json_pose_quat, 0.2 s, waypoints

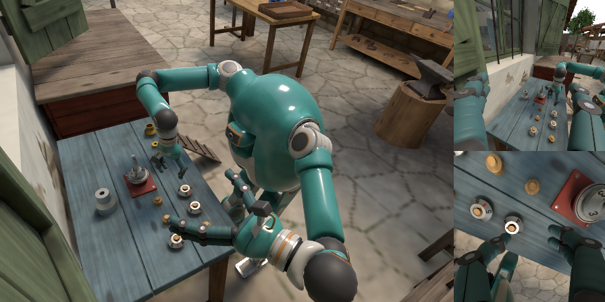R 406 -39 108, 1 1 -100, 52 -86 0, 60, tips 0 -39 146, 12 38 146, -12 38 147. L 471 359 452, 35 -93 -7, -93 -36 2, 126, tips 0 75 145, 12 -74 147, -12 -74 147. Base. Camera 612 625 852, -41 -61 -68, -86 51 6
{"right": {"position": [0.406, -0.039, 0.108], "rotation": [0.002, -0.963, -0.268, -0.005], "gripper": 0.060, "thumb": [0.000, -0.039, 0.146], "index": [0.012, 0.038, 0.146], "middle": [-0.012, 0.038, 0.147]}, "left": {"position": [0.471, 0.359, 0.452], "rotation": [0.393, 0.605, -0.409, 0.559], "gripper": 0.126, "thumb": [0.000, 0.075, 0.145], "index": [0.012, -0.074, 0.147], "middle": [-0.012, -0.074, 0.147]}, "base": [0.000, 0.000, 0.000]}

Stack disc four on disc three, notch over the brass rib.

{"right": {"position": [0.379, -0.015, 0.071], "rotation": [0.006, -0.938, -0.347, -0.004]}}
